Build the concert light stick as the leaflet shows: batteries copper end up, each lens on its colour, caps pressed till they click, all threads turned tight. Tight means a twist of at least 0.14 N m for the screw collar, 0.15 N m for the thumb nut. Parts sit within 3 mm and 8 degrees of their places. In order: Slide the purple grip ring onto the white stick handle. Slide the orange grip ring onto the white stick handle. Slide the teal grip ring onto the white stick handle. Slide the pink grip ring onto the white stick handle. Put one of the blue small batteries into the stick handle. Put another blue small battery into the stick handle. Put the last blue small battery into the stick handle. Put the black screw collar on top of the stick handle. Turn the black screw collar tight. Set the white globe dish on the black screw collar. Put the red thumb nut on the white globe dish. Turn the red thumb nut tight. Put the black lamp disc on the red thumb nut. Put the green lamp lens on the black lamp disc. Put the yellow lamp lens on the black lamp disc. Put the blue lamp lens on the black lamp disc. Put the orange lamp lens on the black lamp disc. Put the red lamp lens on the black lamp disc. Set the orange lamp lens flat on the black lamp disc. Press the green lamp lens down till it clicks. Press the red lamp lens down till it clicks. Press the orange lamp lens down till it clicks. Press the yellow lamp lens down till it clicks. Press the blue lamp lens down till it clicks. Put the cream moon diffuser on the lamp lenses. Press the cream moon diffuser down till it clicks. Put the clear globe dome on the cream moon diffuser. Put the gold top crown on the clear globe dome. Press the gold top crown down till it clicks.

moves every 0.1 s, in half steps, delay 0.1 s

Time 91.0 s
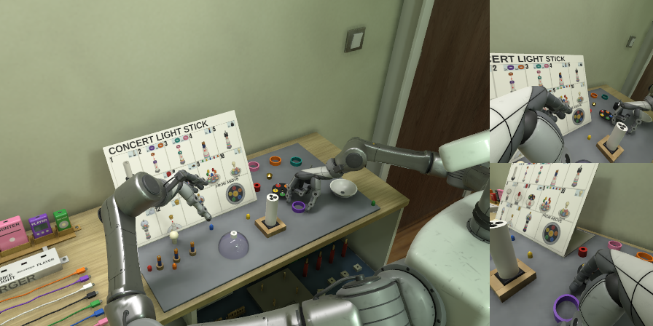C536 R549741525470586460420500560030t513519634i516582636m507547580r490544572e670701518 L480694473569571516522501403104t509510633i525388635m506387635r489387631e465687360

Rt501504500i500494500
Rt501503500i500494500
Rt500500499i500498500
Rt500507499i501493498m500500499r500500499
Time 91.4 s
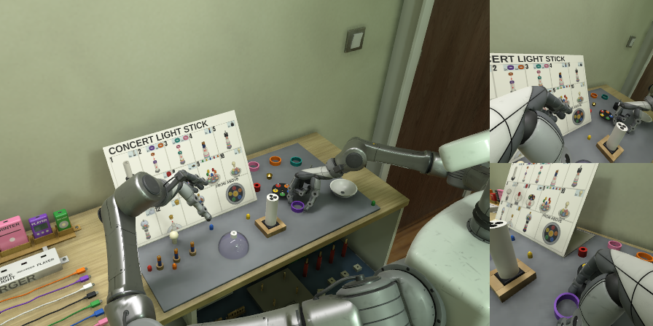C536 R549741525470586460420500560024t514522634i516577636m507547580r490544572e670701518 L480694473569571516522501403104t509510633i525388635m506387635r489387631e465687360

Rt501514497i502487496m500500496r500500497
Rt501518497i502483496
Rt501518496m500500497r500500497
R499486497t501518496m500500497r500500497
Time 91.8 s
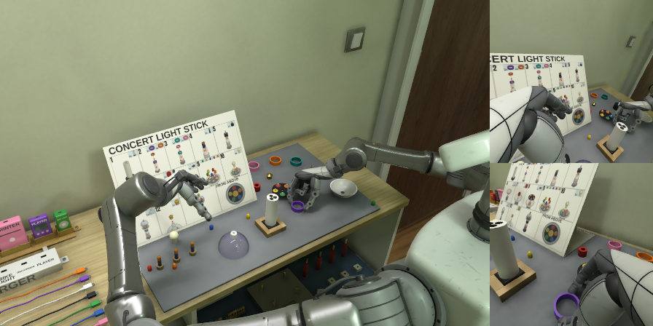C536 R549741525470587460420500560022t514523634i517575635m507547576r490544569e670701518 L480694473569571516522501403104t509510633i525388635m506387635r489387631e465687360

R496466494500502500500t501517496m500500497r500500497
R487444484500504500500t501517497i502483496m500500497r500500497
R473428470500506500500t501516497m500500497r500500497e472478517
R463418464500508500500t501516497m500500497r500501497
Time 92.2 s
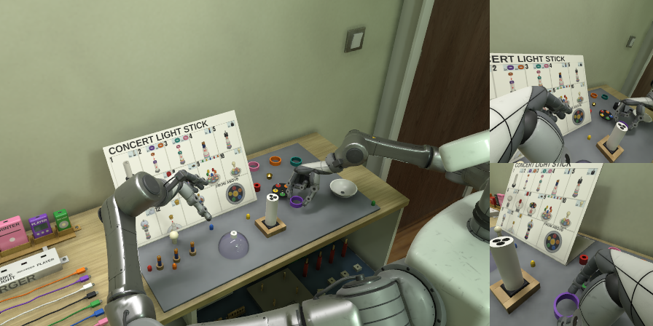C536 R546733523469586460421500562022t514524634i516576635m507547573r490544565e669698520 L480694473569571516522501403104t509510633i525388635m506387635r489387631e465687360

R460416460500508500500t501517496m500500497r500501497
R460414460500508500500t501517496m500501497
R461416458500510500500t501517496r499501498
R456430454500510500500t501517496
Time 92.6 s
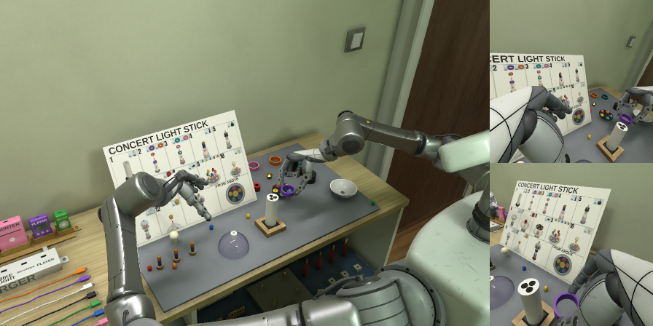C536 R537715514466586463426500567022t514524634i516576635m507548569r490545562e660691524 L480694473569571516522501403104t509510633i525388635m506387635r489387631e465687360

R446454446500508500500t501517496r500502499
R448482451500508500500t501517496
R466504467500508500500t501517496e451512493
R485512483502506501500t501517496
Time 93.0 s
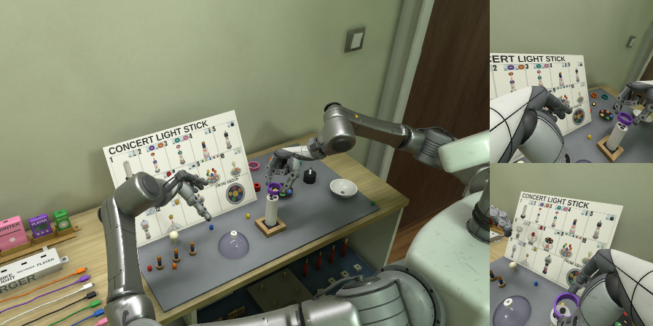C536 R526707504464586465430500572022t514524634i516576635m507548568r489547560e646687526 L479694473569571516522501403104t509510633i525388635m506387635r489387631e465687360

R499508493t501517496
R503500497500500500500t501517496
Rt501517496
Rt501517496
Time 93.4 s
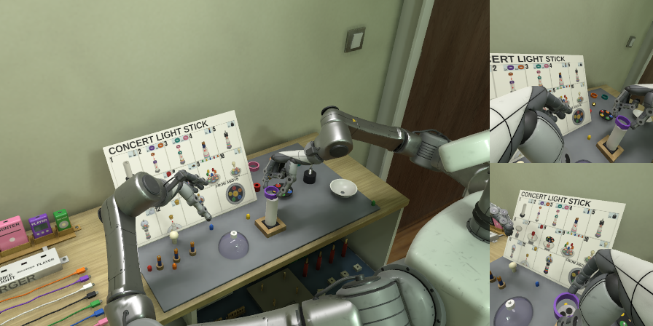C536 R525709503463587466432500573022t514524634i516576635m507548568r489547560e643689525 L480694473569571516522501403104t509510633i525388635m506387635r489387631e465687360

R504500500t501517496
R508502497t501517496
R510506497498500499500t501517496
R507510499t501517496
R504516500t501517496
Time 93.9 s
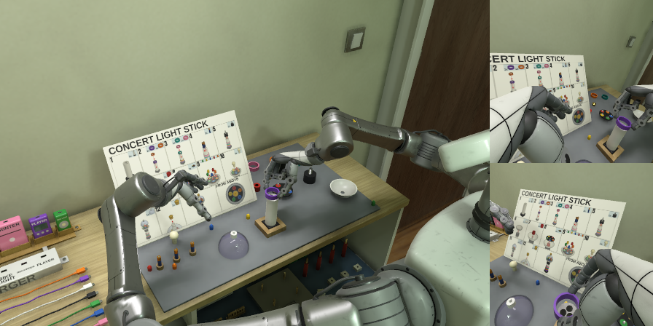C536 R526710503464587465431501573022t514524634i516576635m507548568r489547560e643689525 L480694473569571516522501403104t509510633i525388635m506387635r489387631e465687360

R503520499t501517496
R503530499t501517496
R503544499t501517496
R503554499t501517496
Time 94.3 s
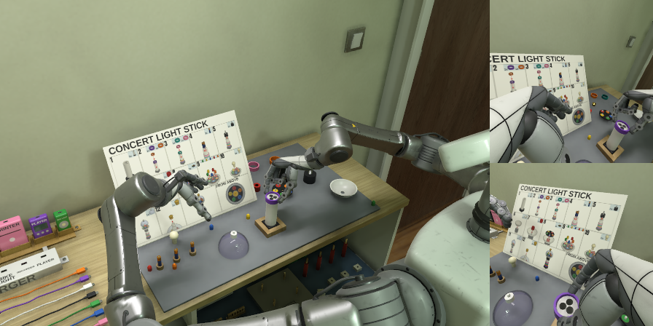C536 R526715503464587465431501573022t514524634i516576635m507548568r489547560e644691524 L480694473569571516522501403104t509510633i525388635m506387635r489387631e465687360

R503562499t500517496
R502562501t500517496
R502558501t500517496
R503546499t500517496e504532484
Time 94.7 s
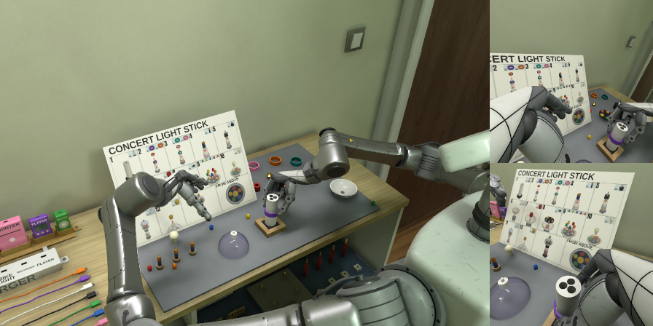C536 R526728503464586465431501573022t514524634i516576635m507548568r489547560e646698522 L480694473569571516522501403104t509510633i525388635m506387635r489387631e465687360

R503530499t500517496
R503516499t500517496
Rt500517496
Rt500517496
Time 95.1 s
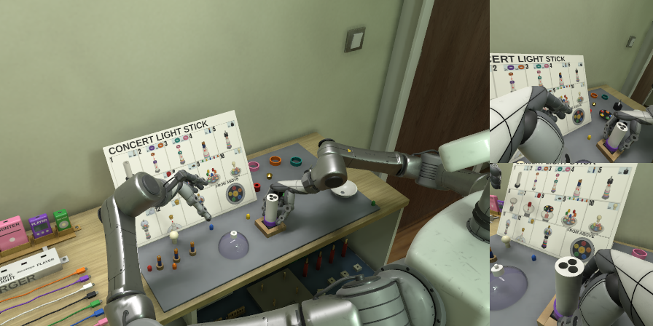C536 R526736503464586465431501573022t514524634i516576635m507548568r489547560e647703519 L480694473569571516522501403104t509510633i525388635m506387635r489387631e465687360

Rt500517496
Rt500517496
Rt500509498i501491498
R503498499500502500500t500501500i500499500
R503496499500504500500t500499500i500501500
R502496501498504499500
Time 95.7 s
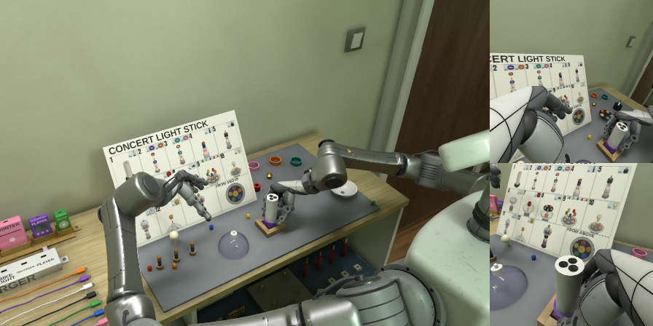C536 R526736503464586465432501573023t514523634i516576635m507548568r489547560e647703519 L480694473569571516522501403104t509510633i525388635m506387635r489387631e465687360

Ri500501500
R503496499498502499500t500499500
R506484502t499495500i500505500m500500501
R510464506500502500500t499493500i500508500m500499506r500498505
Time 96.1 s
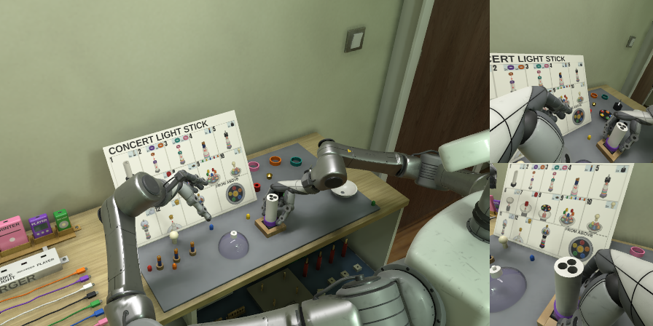C536 R526735503464586465434502575025t514522634i516578636m507548568r489547560e647703519 L480694473569571516522501403104t509510633i525388635m506387635r489387631e465687360

R520448521t499496500i500506500
R530438538500502500500t500499500m500500507r500499506
R532450560500504500500m500500506r500499506
R528480582500506500500m500500505r500499505
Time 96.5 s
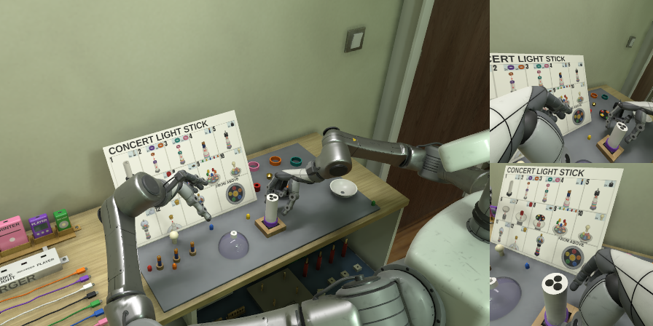C536 R530725508463586466435502576034t513516634i516585636m507547575r489545566e650696523 L480694473569571516522501403104t509510633i525388635m506387635r489387631e465687360

R522504597500510500500
R519512598502512501500r500499502e517498500
R519512598502510501500e513502499
R520510596502510501500e509500499
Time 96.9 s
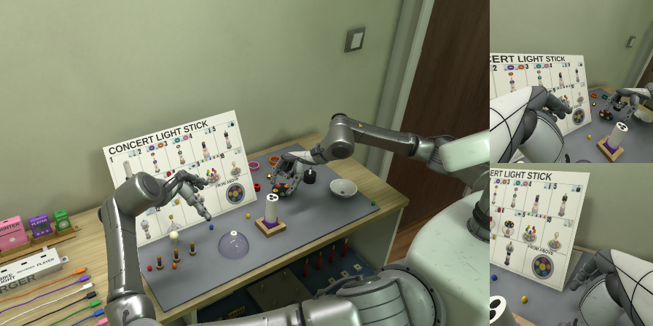C536 R534724528461587468440502580034t513516634i516585636m507547579r489544571e656693524 L480694473569571516522501403104t509510633i525388635m506387635r489387631e465687360

R521508599502512501500e504498500
R521510599502512501500
R521510599502512501500m500500501
R519510598502512501500
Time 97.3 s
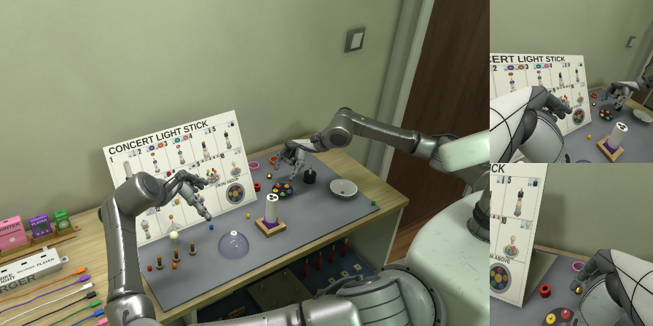C536 R538727549459587472446502584034t513516634i516585636m507547580r489543571e658692524 L480694473569571516522501403104t509510633i525388635m506387635r489387631e465686360

R517510597502510501500
R519510598504510501500
R519512594504512501500
R518516589502512501500
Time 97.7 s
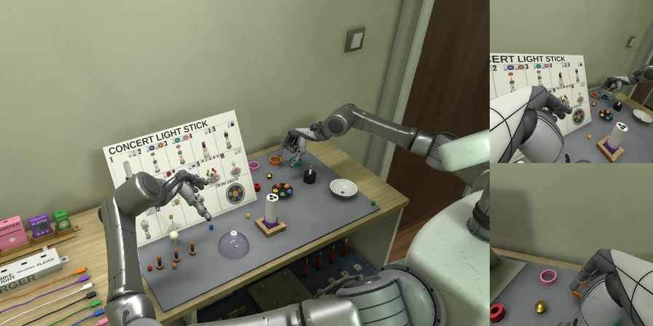C536 R542729572457587475452501588034t513516634i516585636m507547580r489543571e655691525 L480694473569571516522501403104t509510633i525388635m506387635r489387631e465687360

R515522571502512501500
R509532538502510501500
R504528512502508501500
R500514500
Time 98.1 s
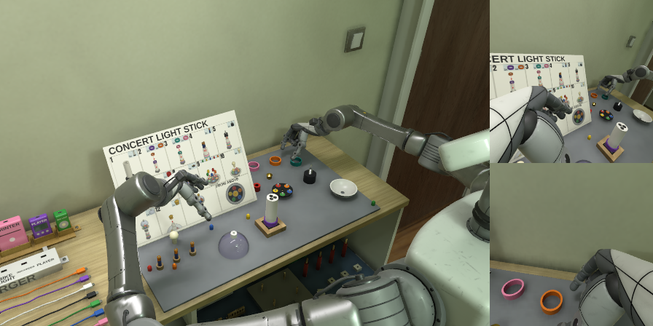C536 R544735587454586479459501591034t513516634i516585636m507547580r489543571e650692524 L480694473569571516522501403104t509510633i525388635m506387635r489387631e465686360

R499502497
hold
hold
R483496495
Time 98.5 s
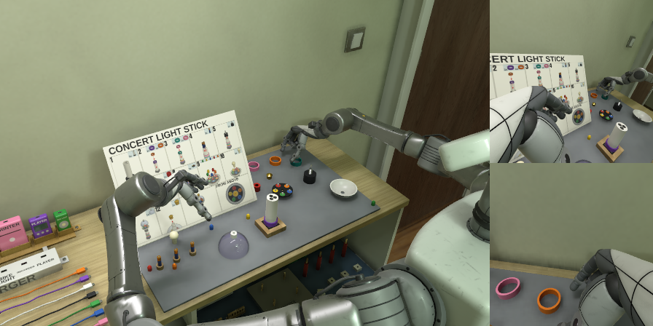C536 R544737587454586480461500592034t513516634i516585636m507547580r489543571e649693524 L480694473569571516522501403104t509510633i525388635m506387635r489387631e465686360

R463496496
R455502495
R457510496
R475518497
